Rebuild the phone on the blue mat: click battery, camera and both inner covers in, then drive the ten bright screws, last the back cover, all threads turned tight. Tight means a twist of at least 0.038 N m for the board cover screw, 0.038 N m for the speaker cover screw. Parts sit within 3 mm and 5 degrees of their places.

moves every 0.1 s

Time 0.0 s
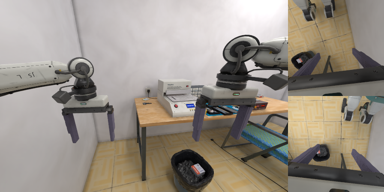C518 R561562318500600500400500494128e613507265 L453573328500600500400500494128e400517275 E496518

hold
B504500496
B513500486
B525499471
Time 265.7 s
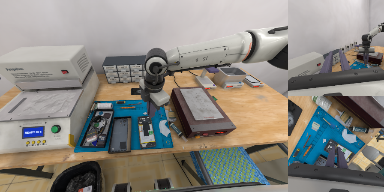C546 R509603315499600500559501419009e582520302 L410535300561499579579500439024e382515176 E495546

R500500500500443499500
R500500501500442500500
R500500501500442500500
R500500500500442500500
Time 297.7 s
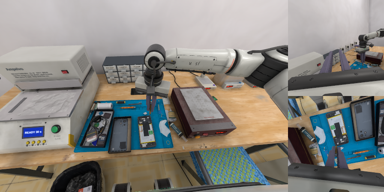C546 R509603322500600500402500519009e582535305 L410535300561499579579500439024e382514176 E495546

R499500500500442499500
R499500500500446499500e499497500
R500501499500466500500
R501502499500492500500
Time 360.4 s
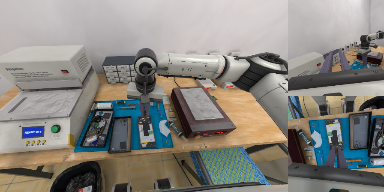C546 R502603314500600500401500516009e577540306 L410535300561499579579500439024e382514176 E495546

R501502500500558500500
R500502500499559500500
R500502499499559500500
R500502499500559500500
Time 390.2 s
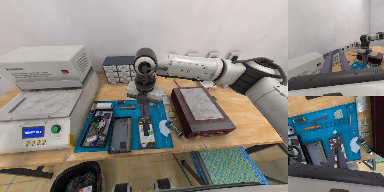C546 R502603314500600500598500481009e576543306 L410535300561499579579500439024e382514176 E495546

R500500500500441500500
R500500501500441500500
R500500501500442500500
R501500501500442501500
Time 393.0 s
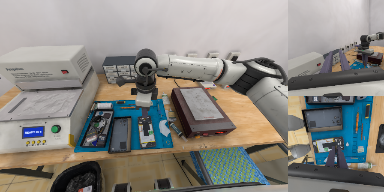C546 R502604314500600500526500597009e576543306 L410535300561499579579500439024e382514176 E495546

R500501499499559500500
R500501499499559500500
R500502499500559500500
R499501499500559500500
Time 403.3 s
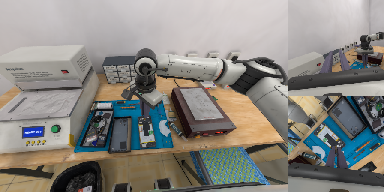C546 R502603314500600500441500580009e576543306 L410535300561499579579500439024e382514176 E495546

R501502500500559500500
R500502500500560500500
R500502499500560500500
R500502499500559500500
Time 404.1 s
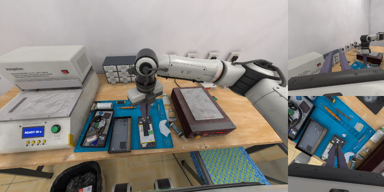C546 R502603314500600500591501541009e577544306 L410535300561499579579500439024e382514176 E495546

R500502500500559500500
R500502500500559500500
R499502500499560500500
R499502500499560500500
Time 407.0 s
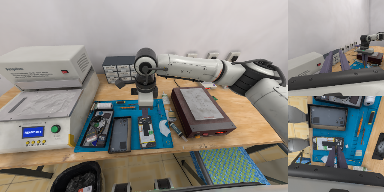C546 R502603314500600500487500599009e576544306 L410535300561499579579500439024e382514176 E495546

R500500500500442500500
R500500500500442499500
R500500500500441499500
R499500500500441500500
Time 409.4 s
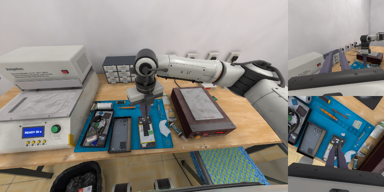C546 R502603314500600500595501531009e576545306 L410535300561499579579500439024e382514176 E495546

R500501500500560500500
R500501500500560500500
R500501500500559500500
R500501500500559500500
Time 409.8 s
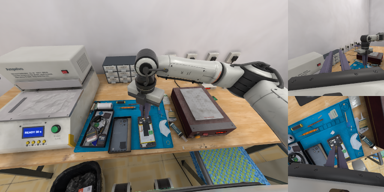C546 R502603314499600500583501445009e576546306 L410535300561499579579500439024e382514176 E495546

R499501500500559500500
R499502500499558500500
R500502500499554500500
R500501500500534500500
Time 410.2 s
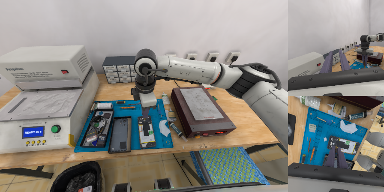C546 R502604314500600500517500401009e576547306 L410535300561499579579500439024e382514176 E495546

R500501500500512500500
hold
hold
R499500500
R499498500500495500500
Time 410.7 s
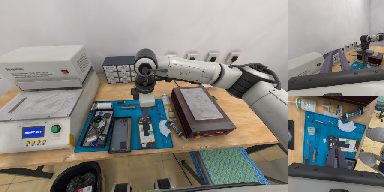C546 R501603314500600500512500401009e576547306 L410535300561499579579500439024e382514176 E495546

R500498500500475500500
R500499500500453500500
R500500500500444500500
R500500500500442500500
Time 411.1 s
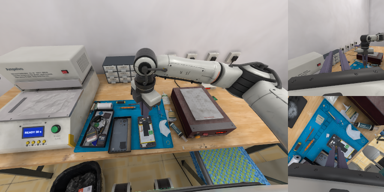C546 R501603314500600500566500424009e576546306 L410535300561499579579500439024e382514176 E495546

R501500500500441500500
R501500500500442500500
R500500500500442500500
R500500500500441500500
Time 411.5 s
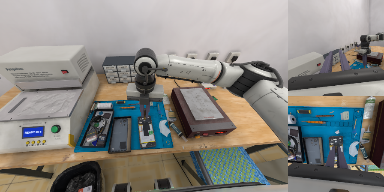C546 R502603314500600500600500503009e576545306 L410535300561499579579500439024e382514176 E495546

R500500500500441500500
R501500501500442500500
R501500501500442500500
R500500501500442500500
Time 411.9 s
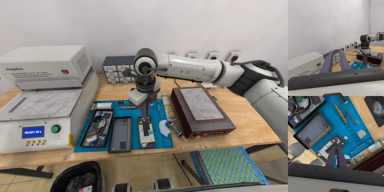C546 R502603314500600500569500573009e576545306 L410535300561499579579500439024e382514176 E495546

R500499500500442500500
R500500500500441500500
R500500500500441500500
R500500500499442500500
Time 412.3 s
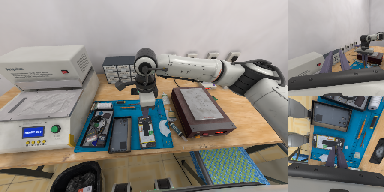C546 R502603314500600500475500597009e576544306 L410535300561499579579500439024e382514176 E495546

R500500500499442500500
R500500501500442500500
R500500501500441500500
R499500500500441500500
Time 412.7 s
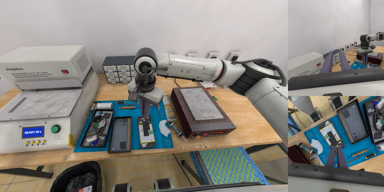C546 R502603314500600500409500542009e576544306 L410535300561499579579500439024e382514176 E495546

R499500499500442500500
R500500499500446500500
R500502500500466500500
R500503500500492500500
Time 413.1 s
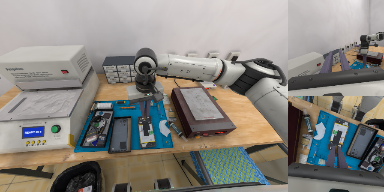C546 R502603314500600500404500473009e576544306 L410535300561499579579500439024e382514176 E495546

R500502500500523500500
R501502500500547500500
R501502500500557500500
R501502499500559500500
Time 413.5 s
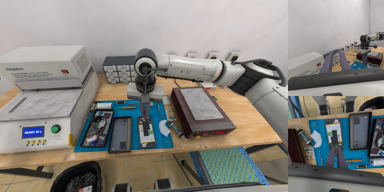C546 R502604314500600500401500516009e576544306 L410535300561499579579500439024e382514176 E495546

R500502499500559500500
R500502500500559500500
R501502500500559500500
R501502500500560500500
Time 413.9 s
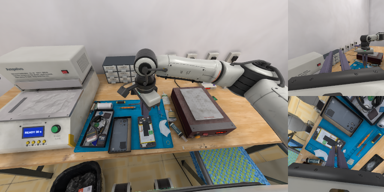C546 R502604314500600500460500591009e576545306 L410535300561499579579500439024e382514176 E495546

R501502500500560500500
R500502499500559500500
R500501499500559500500
R500501500500559500500e501498500
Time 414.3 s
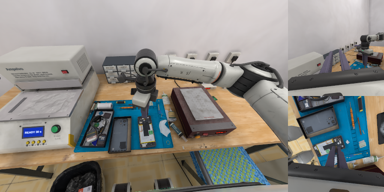C546 R502603314500600500546500589009e576546306 L410535300561499579579500439024e382514176 E495546

R500501500500559500500
R500501500500559500500
R500501500500559500500
R499501500500559500500
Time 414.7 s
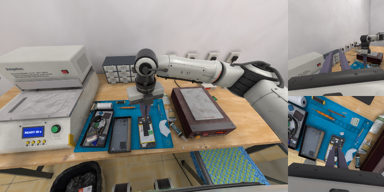C546 R502603314500600500598500520009e576546306 L410535300561499579579500439024e382514176 E495546

R499501500500559500500
R499501500500559500500
R500501500500559500500
R500501500500559500500
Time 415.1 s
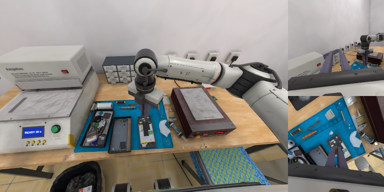C546 R502603314500600500583500445009e576546306 L410535300561499579579500439024e382514176 E495546

R500501500500558500500
R500501500500554500500
R500501500500534500500
R500501500500512500500
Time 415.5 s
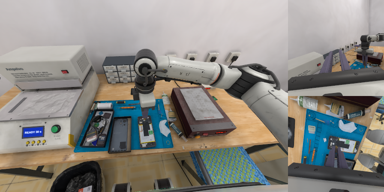C546 R502603314500600501517501401009e576547306 L410535300561499579579500439024e382514176 E495546

hold
hold
R500500501
R500498501499496500500
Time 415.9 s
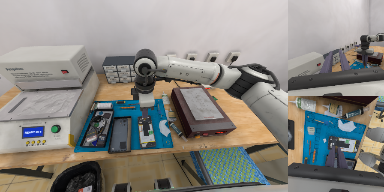C546 R501603314500600500513500401009e575547306 L410535300561499579579500439024e382514176 E495546

R500498500500475500500
R500499500500453500500
R500500500500443500500
R500500500500442500500
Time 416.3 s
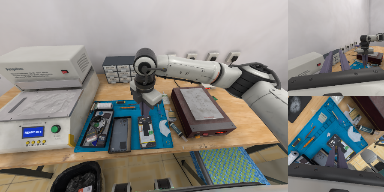C546 R501603314500600500574500432009e575547306 L410535300561499579579500439024e382514176 E495546

R500500500500442500500
R501500500500442500500
R501500500500441500500
R501500500500441501500
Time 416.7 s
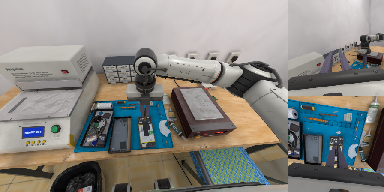C546 R502603314500600500599500515009e576546306 L410535300561499579579500439024e382514176 E495546

R500500500500442501500
R500500500500442500500
R500500500500441500500
R500500501500441500500
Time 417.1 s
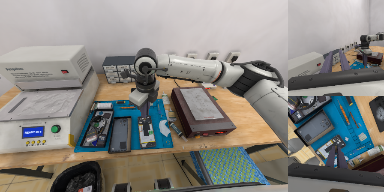C546 R502603314500600500550500586009e576545306 L410535300561499579579500439024e382514176 E495546

R500500501500442500500
R500500500500442500500
R500500500500442500500
R500499501500442500500
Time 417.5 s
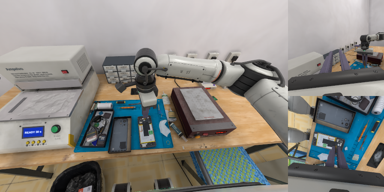C546 R502603314500600500465500594009e576545306 L410535300561499579579500439024e382514176 E495546

R500499501500441500500
R500500500500441500500
R500501500500442500500
R500500500500442500500
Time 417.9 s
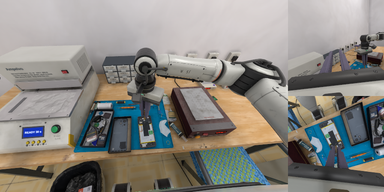C546 R502603314500600500405500532009e576544306 L410535300561499579579500439024e382514176 E495546

R500500500500442500500
R499500500500445500500
R499502499500466500500
R500503499500492500500
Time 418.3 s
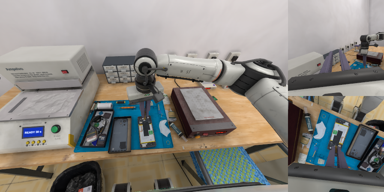C546 R502604314500600500405500470009e576544306 L410535300561499579579500439024e382514176 E495546

R501503500500523500500
R501502500500547500500
R501502500500557500500
R501502500500559500500
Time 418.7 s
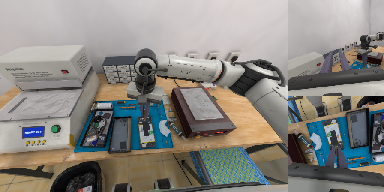C546 R502604314500600500407500537009e576544306 L410535300561499579579500439024e382514176 E495546

R501502500499560500500
R501502500499560500500
R500502499500559500500
R500502499500559500500
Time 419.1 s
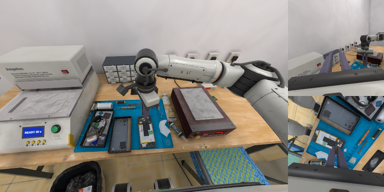C546 R502604314500600500470500595009e576545306 L410535300561499579579500439024e382514176 E495546

R500502500500560500500
R500502500500560500500
R500502500500559500500
R500502500500559500500
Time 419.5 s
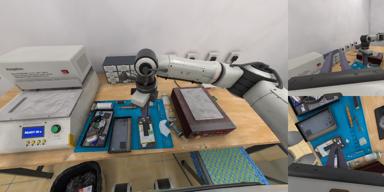C546 R502604314500600500546500589009e576546306 L410535300561499579579500439024e382514176 E495546

R500502499500560500500
R500502499500560500500
R500502500500559500500
R500502500499559500500e500501500
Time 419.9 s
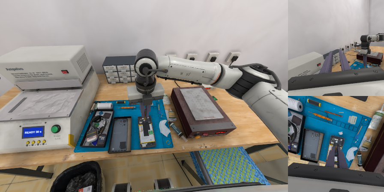C546 R502604314500600500600500510009e576547306 L410535300561499579579500439024e382514176 E495546

R499502500499560500500
R499502500500560500500
R499502500500560500500
R500502500500559500500
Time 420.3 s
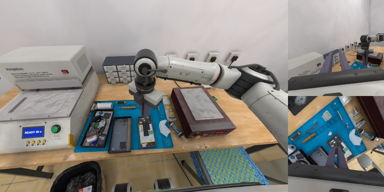C546 R502604314500600500570500428009e576548306 L410535300561499579579500439024e382514176 E495546

R500502500500559500500
R500502500500556500500
R500502500500535500500
R500502500499513500500
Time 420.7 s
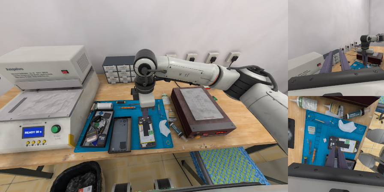C546 R502604314500600501514501401009e575549306 L410535300561499579579500439024e382514176 E495546

hold
hold
R500500500
R500498500500496500500
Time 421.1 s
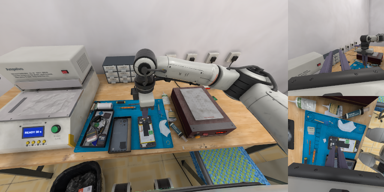C546 R502603314500600500514500401009e575549306 L410535300561499579579500439024e382514176 E495546

R500498500500476500500
R500499500500454501500
R500500500500444501500
R500500500500442500500
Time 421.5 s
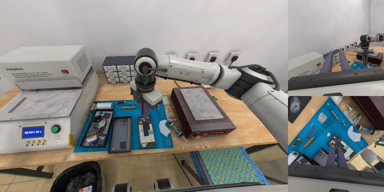C546 R502603314500600500573500432009e576548306 L410535300561499579579500439024e382514176 E495546

R500500500501441500500
R500500500501441500500
R501500500500442500500
R501500500500442500500
